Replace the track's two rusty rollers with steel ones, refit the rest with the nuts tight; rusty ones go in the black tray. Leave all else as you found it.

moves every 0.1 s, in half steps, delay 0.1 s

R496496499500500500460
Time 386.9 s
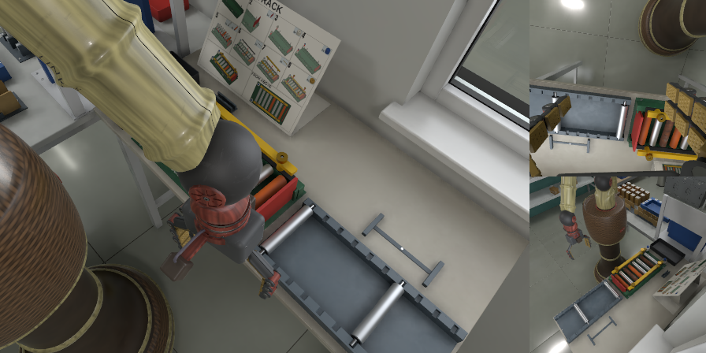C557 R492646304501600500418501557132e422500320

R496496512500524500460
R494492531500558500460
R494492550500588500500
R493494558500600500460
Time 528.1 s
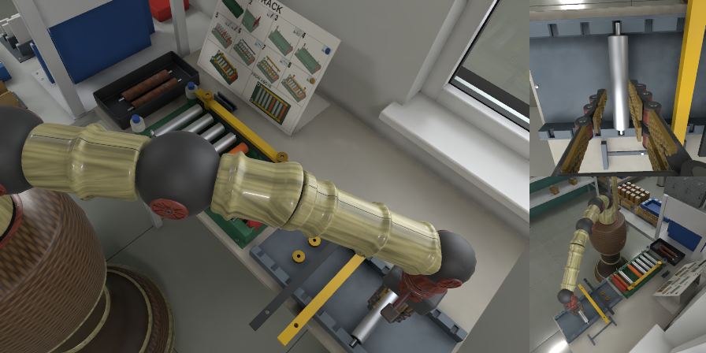C557 R574705305500600500429500571034e475603318

hold
R494512501
R492528503502500500500
R491536505
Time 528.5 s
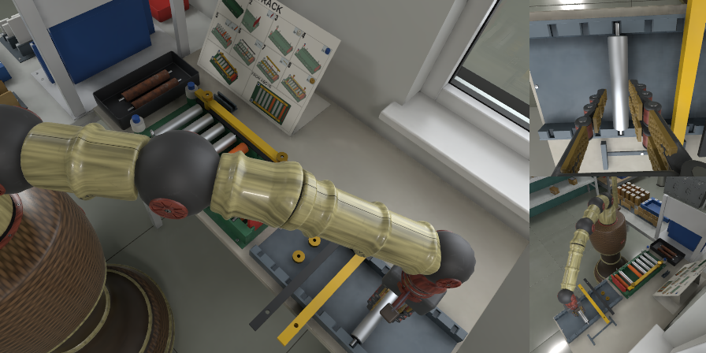C557 R574706305500600500429500571034e475604318

R496528501
R496514501
hold
hold
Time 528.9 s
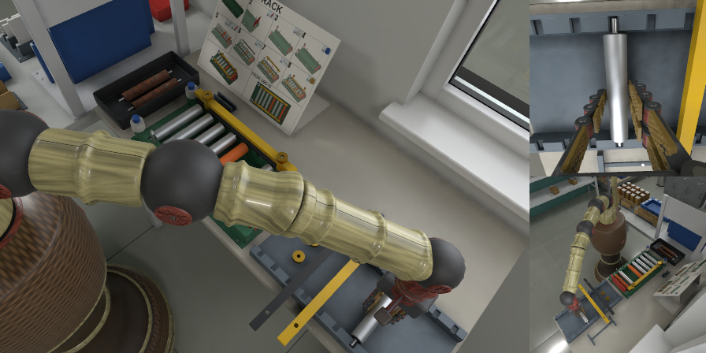C557 R574713305500600500429499571034e475608318

hold
R496496499500500500484
hold
hold
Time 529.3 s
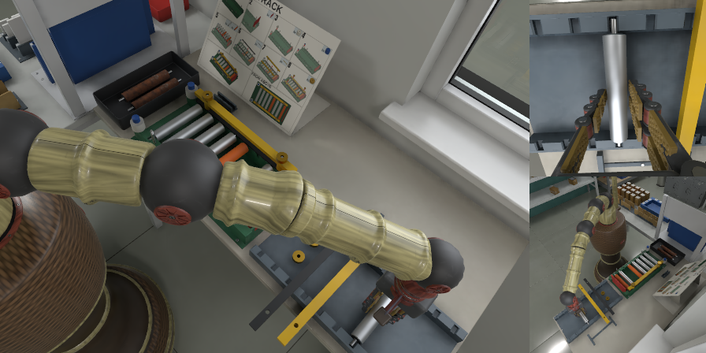C557 R574713305500600500429499571034e475608318

hold
hold
hold
hold
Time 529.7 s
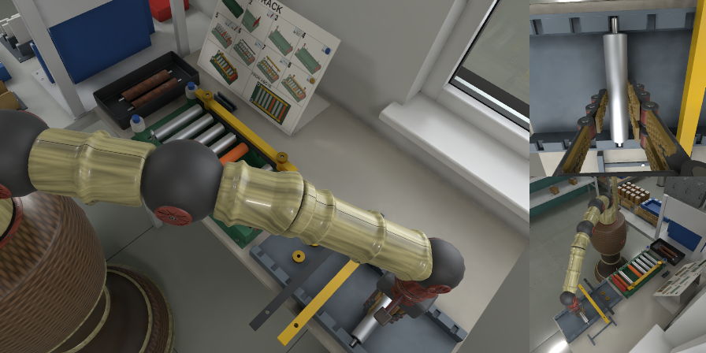C557 R574713305500600500429500571029e475608318

hold
hold
hold
R496492499
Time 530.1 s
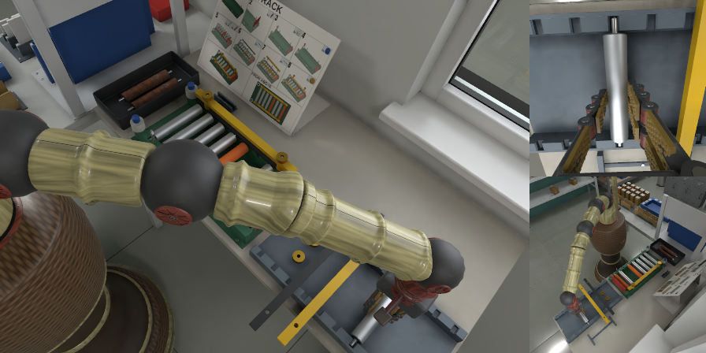C557 R574713305500600500429499571029e475608318

R496470499
R496442499
R496408499
R492390503
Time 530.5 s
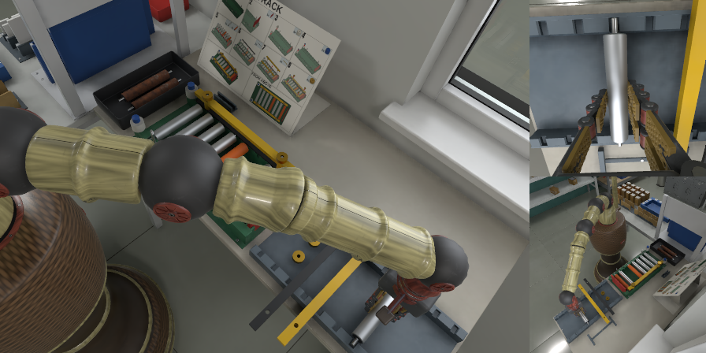C557 R574708305500600500429499571028e475604318

R477394519500500502500
R457414539498500504500
R434448560
R420472574498500504500
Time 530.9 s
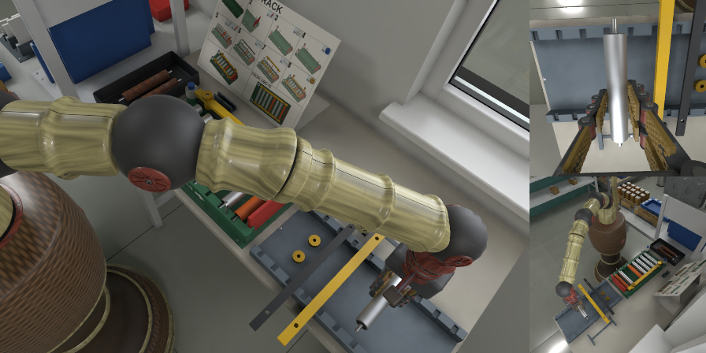C557 R570689309499600500429500571028e470587321

R413490579498500504500
R413494579498500504500
R415496578498500504500
R413496579497500506500
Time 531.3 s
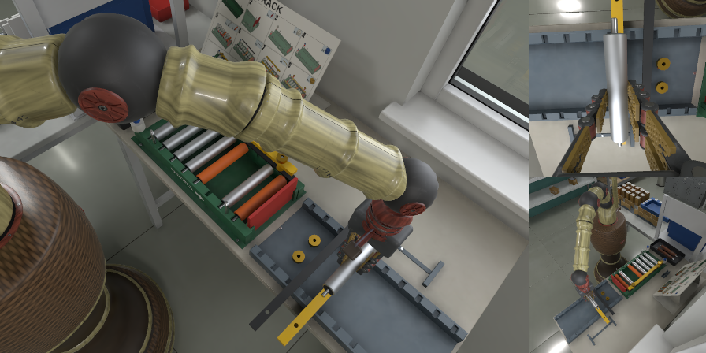C557 R553686325498600498430500571028e460570330

R415494580
R415494580498500504500
R413494577498500504500
R413494577497500506500
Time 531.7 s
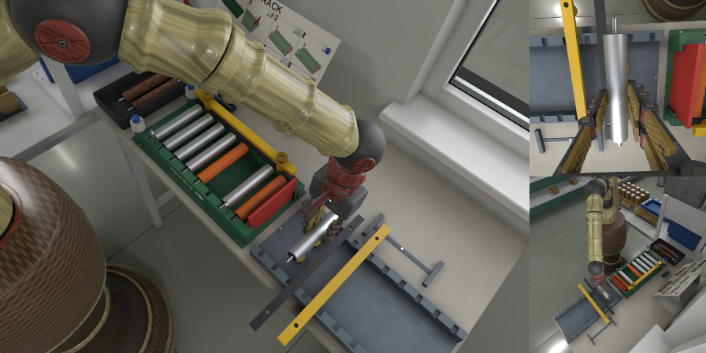C557 R534686344496600495430501571028e449557341

R415494580
R415494580498500504500
R415494580498500504500
R415494578
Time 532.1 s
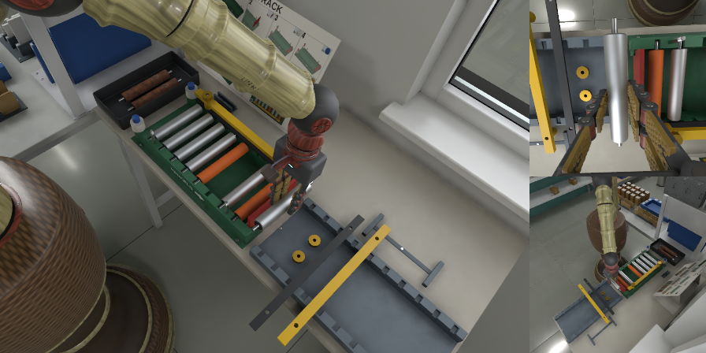C557 R519686359494600493430501571028e442552348

R415494578499500504500
R415494578497500506500
R417496578
R422502575498500504500
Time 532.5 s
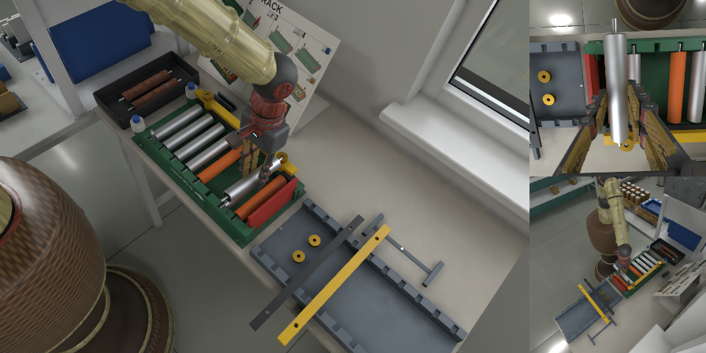C557 R501686375492599491430500571028e433547356

R438514557
R457524537
R480516516502500502500
hold
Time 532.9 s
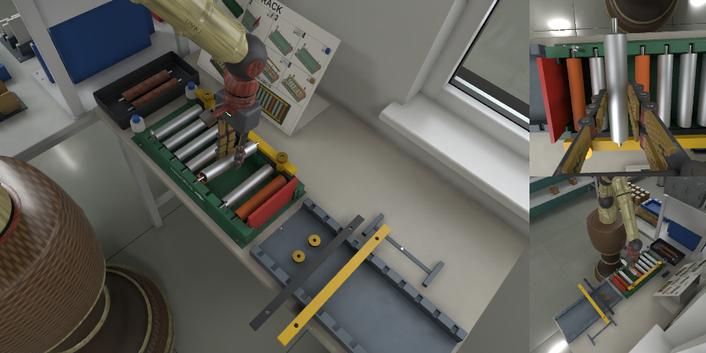C557 R488690388490599490429500571028e429547363

hold
R498496500
R496498499
R498512500
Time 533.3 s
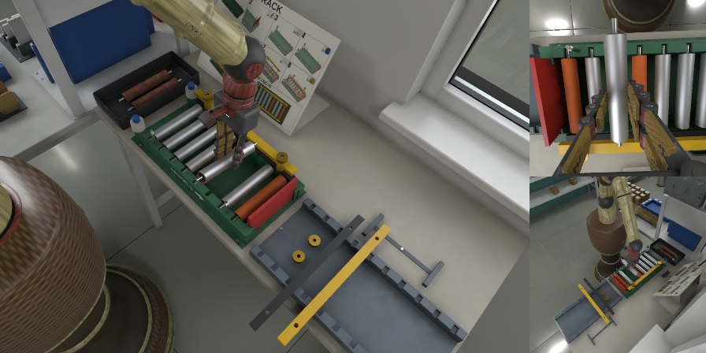C557 R488690388489599490429499571028e429547363

R498528498
R498544498
R498550498500500498500
R498546500
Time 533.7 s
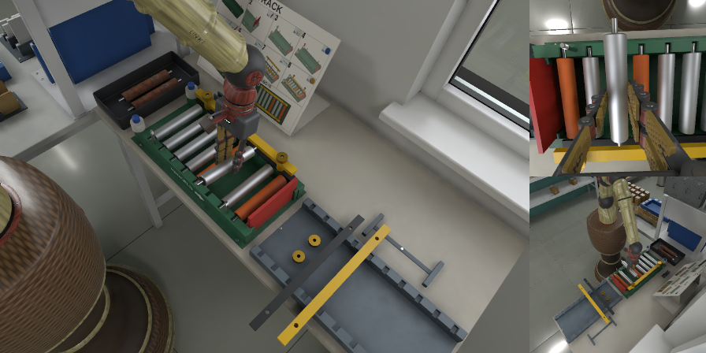C557 R488696388489599490429499571028e432550364

R498534502
R498516500
R496506499
hold
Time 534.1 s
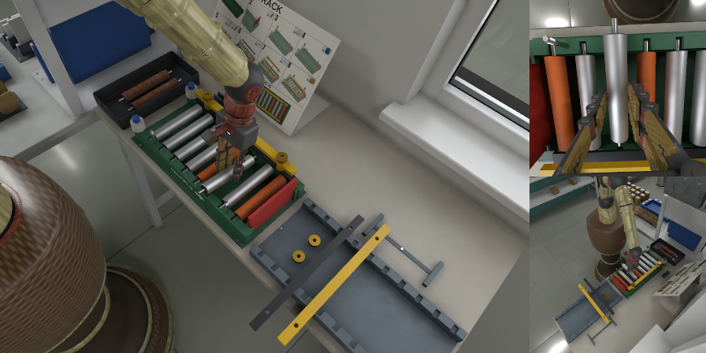C557 R488704388490599490429500571028e435555366

hold
hold
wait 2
R500496498
hold
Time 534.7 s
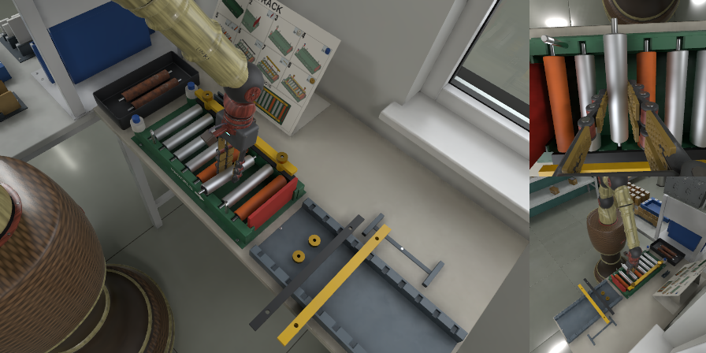C557 R489705388490599490429500571028e436555366

hold
hold
R496494499500500498500
R498494502
R499494504500500498500
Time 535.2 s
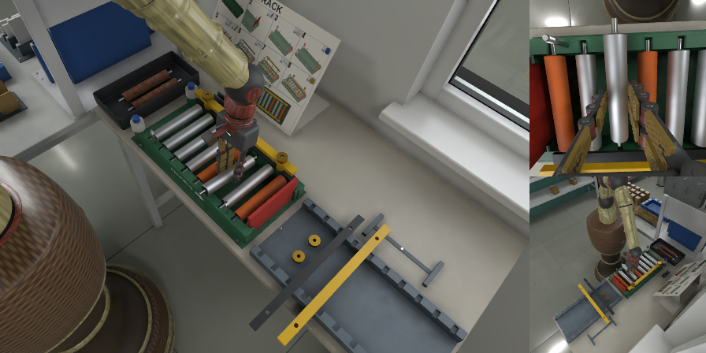C557 R489705388490599490429500571028e435555366

R503494506
R507496509
R507496509
R503496504
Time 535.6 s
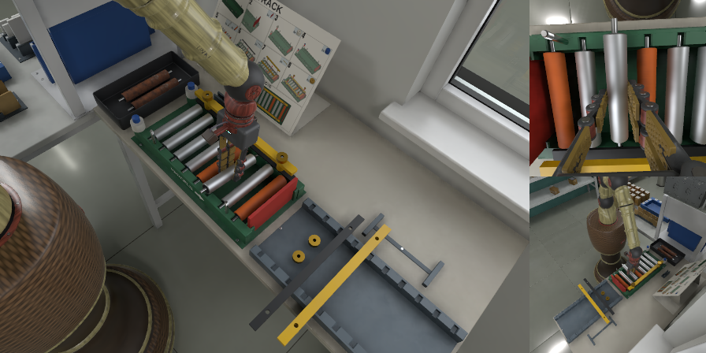C557 R490705390491599490429501571028e436556367

hold
hold
R495494495
R487494488
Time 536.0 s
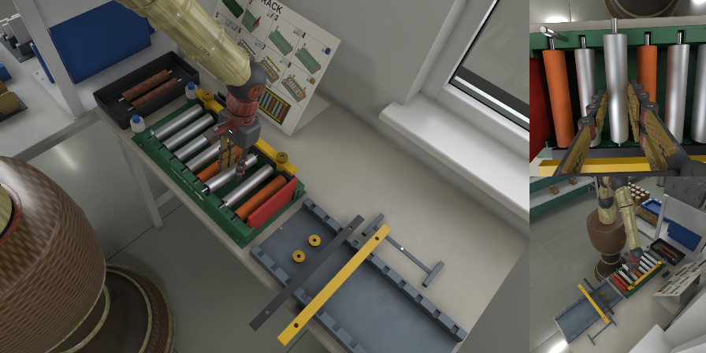C557 R490705390491599490429500571028e436556367

R485494488
R491494493
R496494498
hold
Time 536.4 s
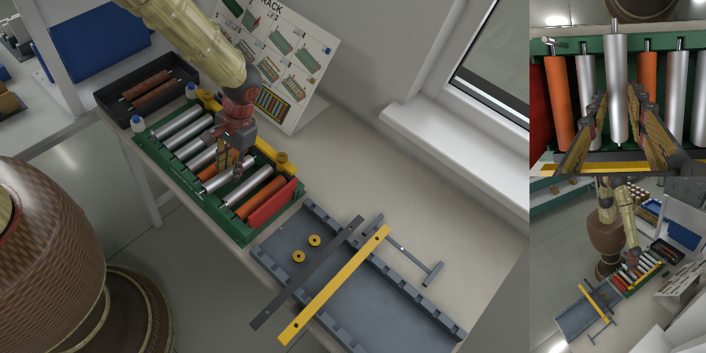C557 R488704388491599490429501571028e435555366

hold
R501496504
R507498509502500500500
R509498511
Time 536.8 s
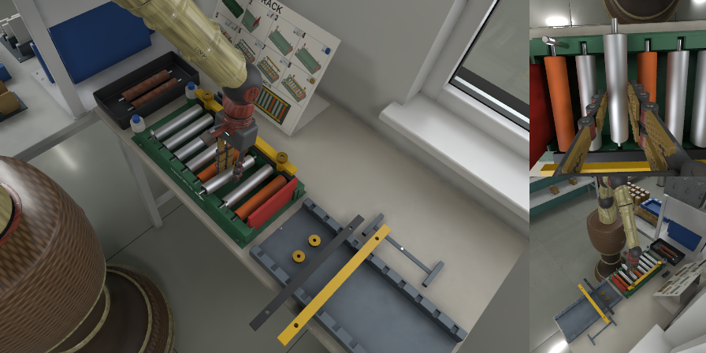C557 R489704388491599490429501571028e435555366

R507498509
R503496504
hold
hold
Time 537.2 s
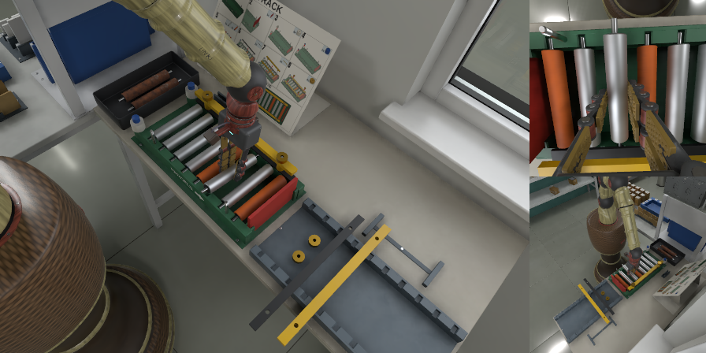C557 R490705390490599491429500571028e436556367

R494494497
R489494491
R487494488
R489494491
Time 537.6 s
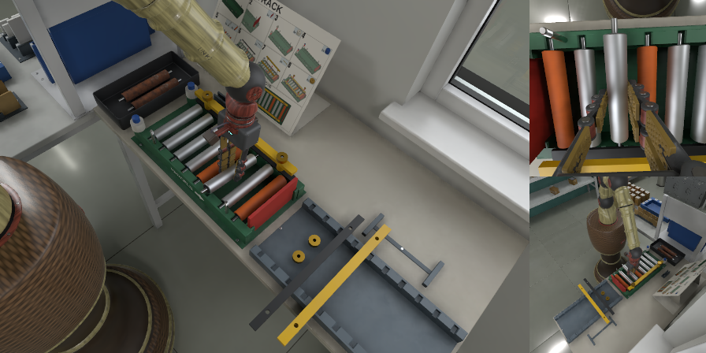C557 R490705389491599491429500571028e436555366

hold
hold
hold
R503496504
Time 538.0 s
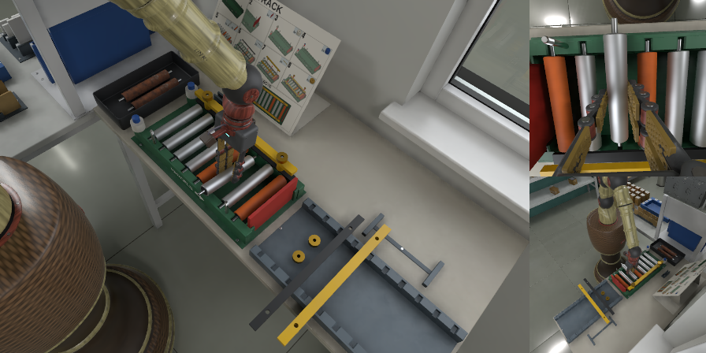C557 R488705388491599491429500571028e435555366

R507496509
R509496511
R507496509
hold
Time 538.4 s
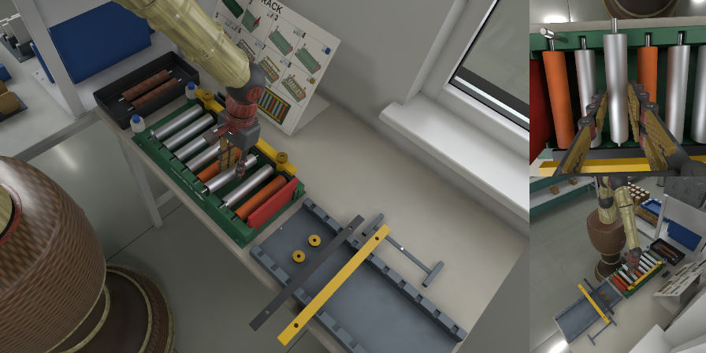C557 R490705390491599491429500571028e436556366

R503494504500498498500
hold
R501494504500500498500
hold
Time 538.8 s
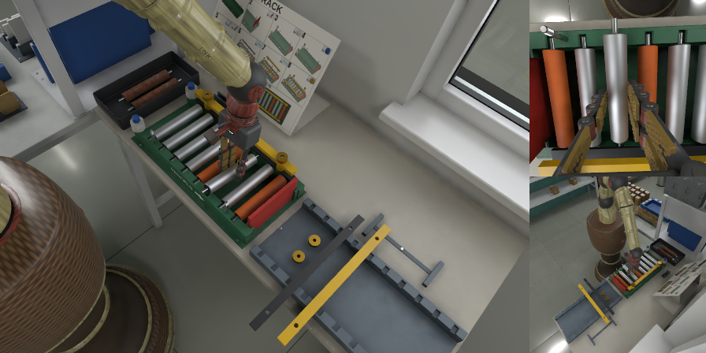C557 R490705390490599490429500571028e436556367

hold
R496494498
R489494491
R487494488
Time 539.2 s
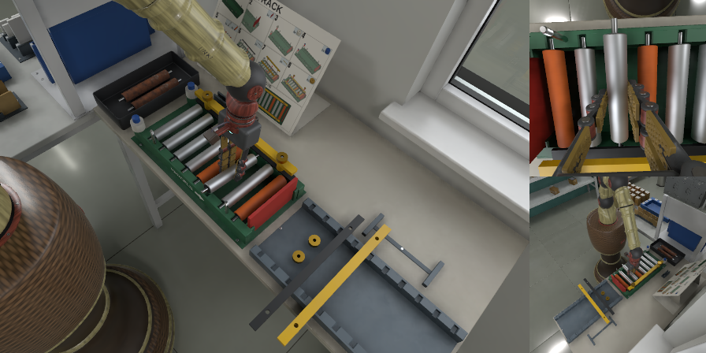C557 R490705390491599490429500571028e436556367

R489494491
hold
hold
hold
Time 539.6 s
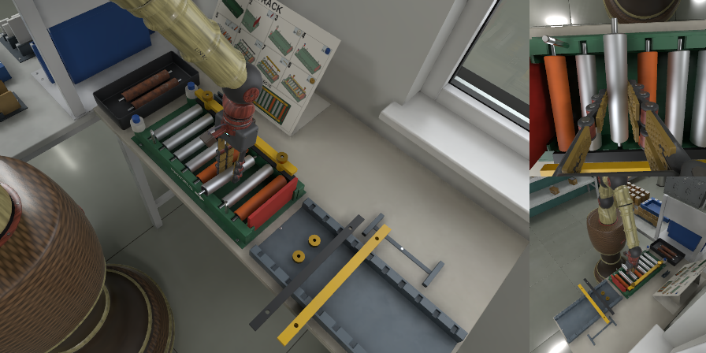C557 R489705388491599491429500571028e435555366

R501496504
R505496509
R507496511
R507498509
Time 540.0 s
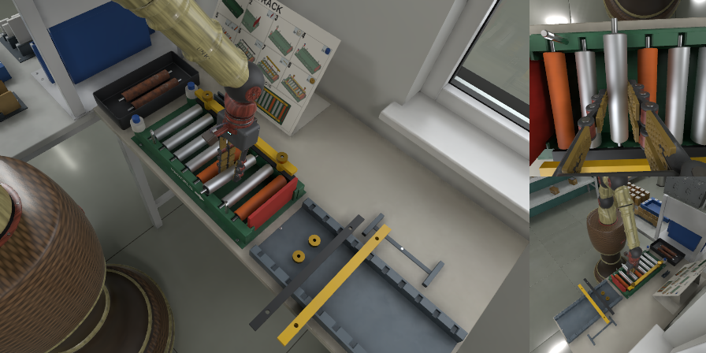C557 R490705389491599491429500571028e436555366

hold
hold
R501494504
hold
R503494504
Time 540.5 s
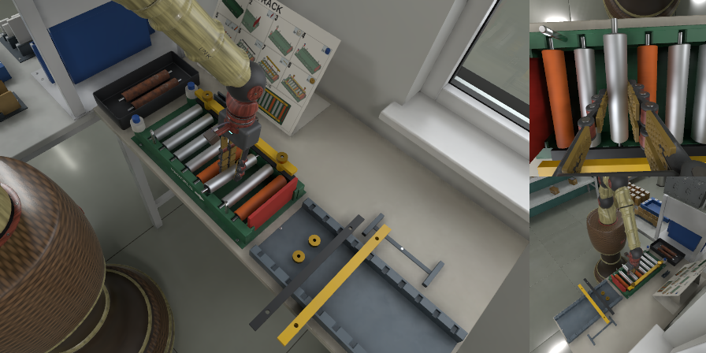C557 R490705390490599490429500571028e436556367

R507496509
R511496511502500496500
R511502511507500493500
R503504504511500489500
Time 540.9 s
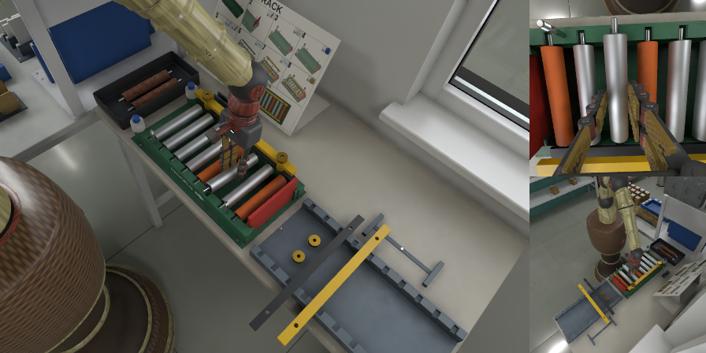C557 R492706392492599492429500571028e437557367

R494506497514500488500
R493506495512500487500
R495506495509500489500
R495508495507500493500
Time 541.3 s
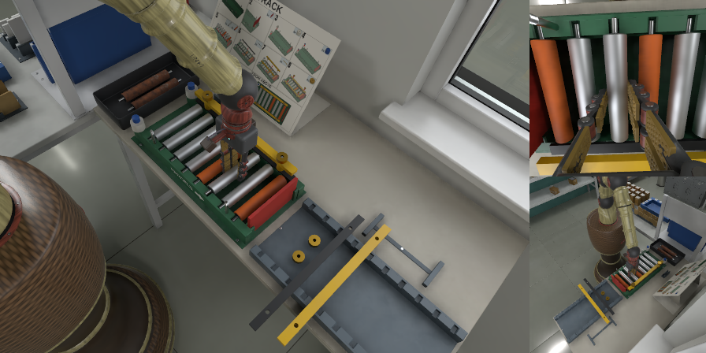C557 R492708391500600500430500571029e435555365

hold
hold
R494500497500500500500
hold
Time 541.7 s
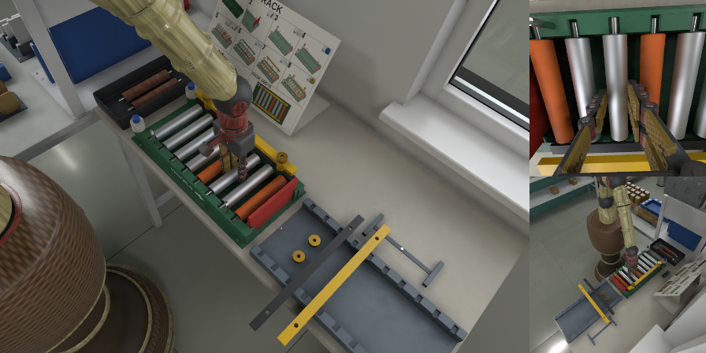C557 R492709391503600502430500571029e434555364

hold
R494500497498498502510
R494500497498500502505
R494500497500500502500
hold
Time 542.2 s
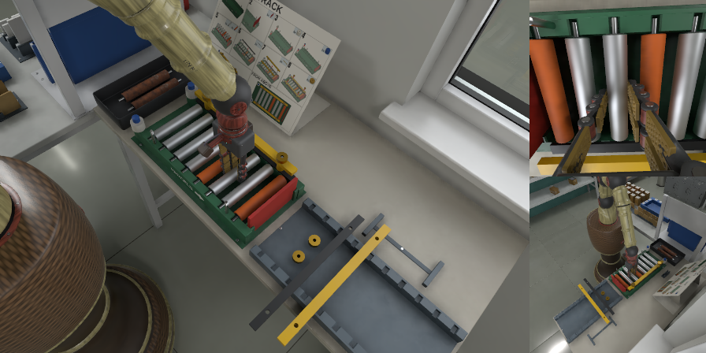C557 R492709391503600502429501571028e434555364

hold
hold
R498492500
R498472500
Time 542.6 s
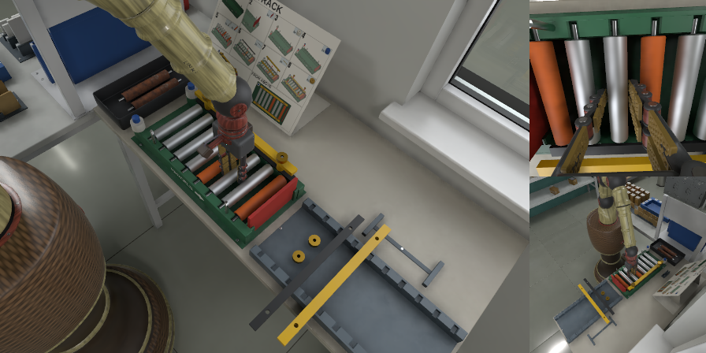C557 R491709391502600502429500571034e434555364

R498446500
R503418492
R513404479
R534414456
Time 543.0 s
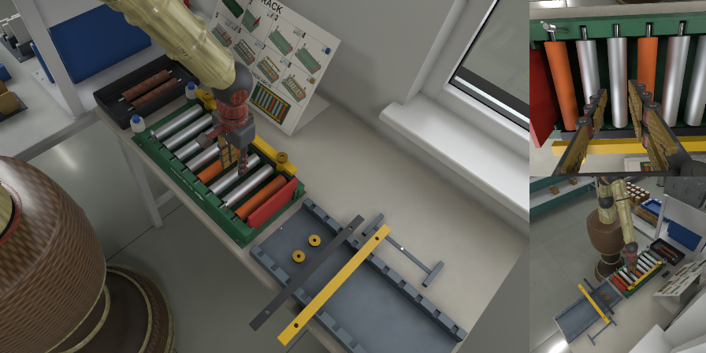C557 R493695389503600502429500571034e428547360

R549440432498500502500
R563470415
R568490410498500502500
R566498408
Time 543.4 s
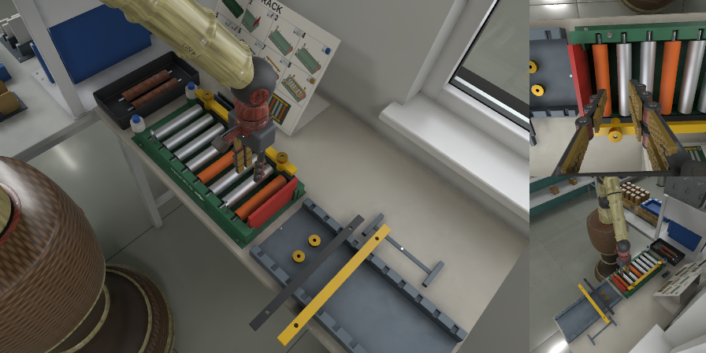C557 R505687373501600502429500571034e431545351

R566496410
R566496410498500500500
R566496410
R566498410498500500500
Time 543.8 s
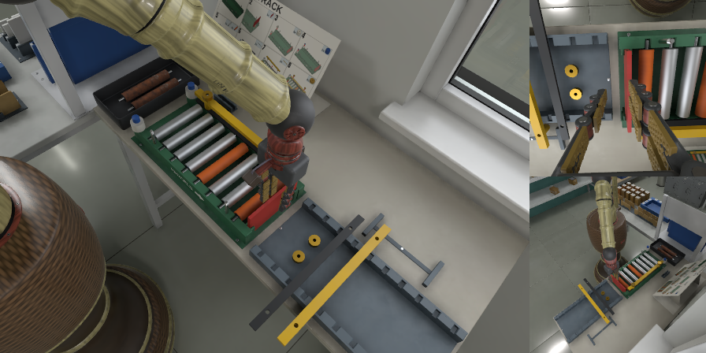C557 R517687357500600501429499571034e437549345

R566496410498500500500
R566500410
R562508413
R549536430498500500500
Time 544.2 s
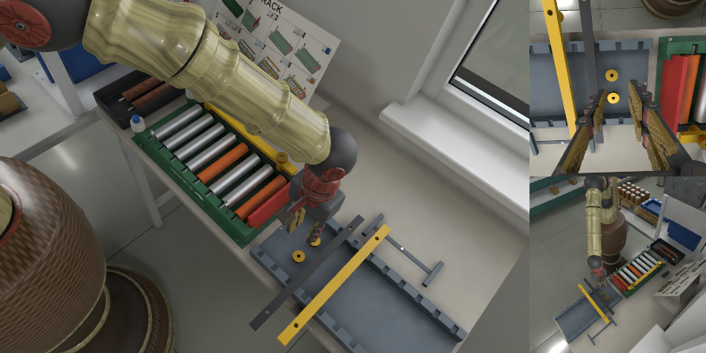C557 R532688338500600501429499571034e446555336

R532562452
R513570476
R503558494
R496532501
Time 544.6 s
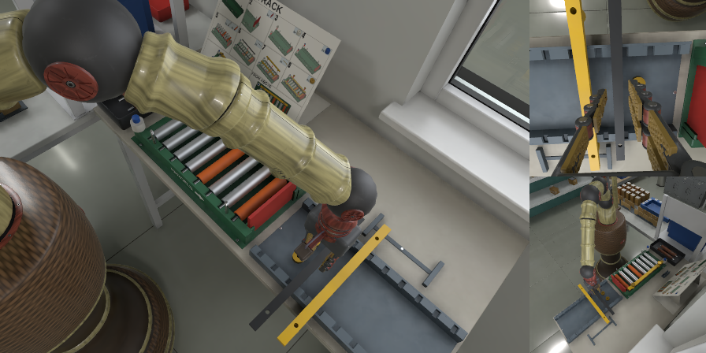C557 R538700329499600501429499571034e455566331

R494510501
hold
R498498500
hold
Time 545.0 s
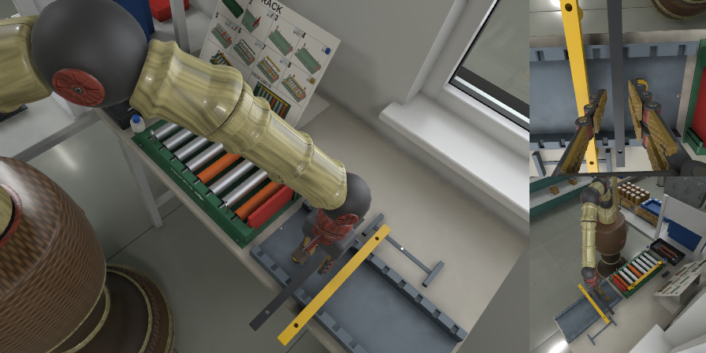C557 R538703329500600500429500571034e456568331

R498498502
hold
hold
hold
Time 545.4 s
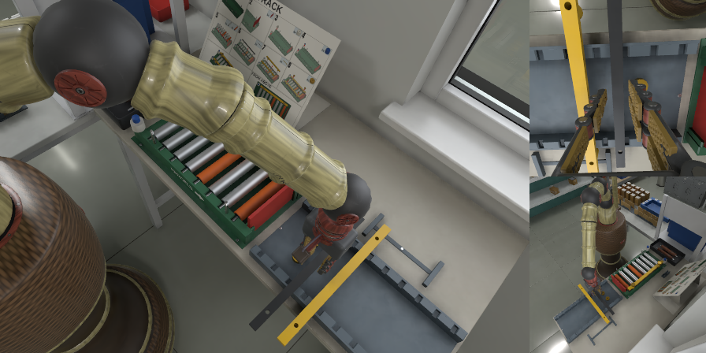C557 R538703329500600500429500571034e456568331

R496494499
hold
R496496499
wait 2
R498510500
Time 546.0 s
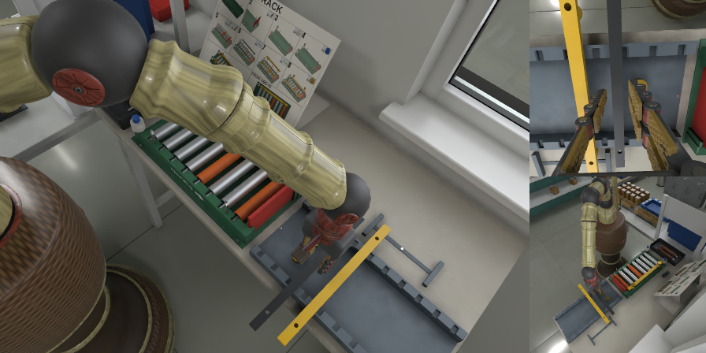C557 R538703329500600500429500571034e456568331

R496524499
R496530499500502498500
R498522500
R496510499
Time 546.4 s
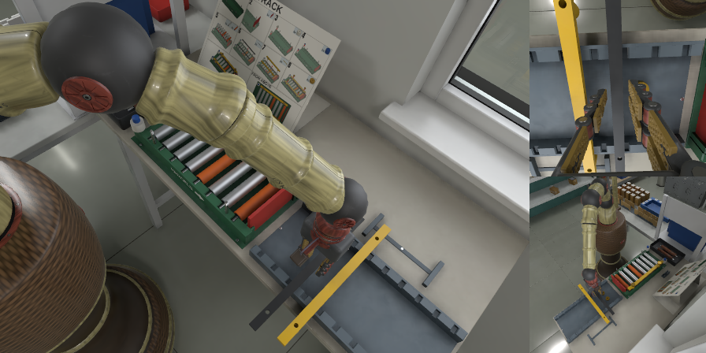C557 R538708329500600500430500571034e458570331

R496502499
hold
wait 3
R500496498
hold
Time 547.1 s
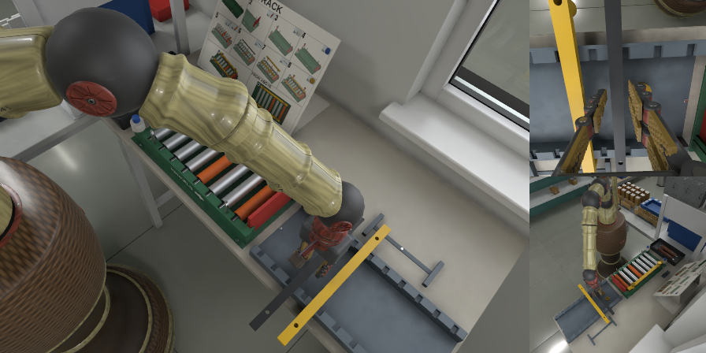C557 R538710329500600500430500571034e458571331

hold
hold
R496496499498500500476
hold
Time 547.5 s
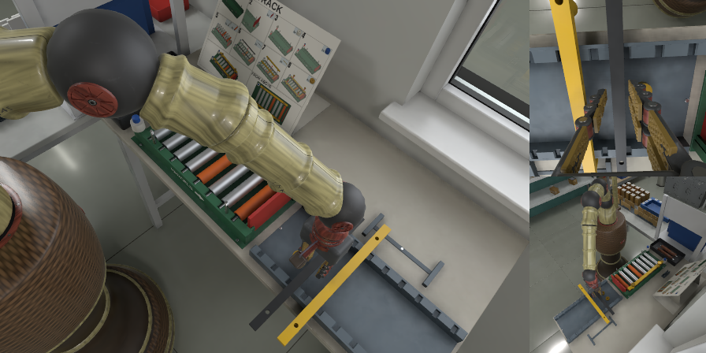C557 R538710329500600500430500571034e458572331

R498496500500500500500
hold
R498496500
hold
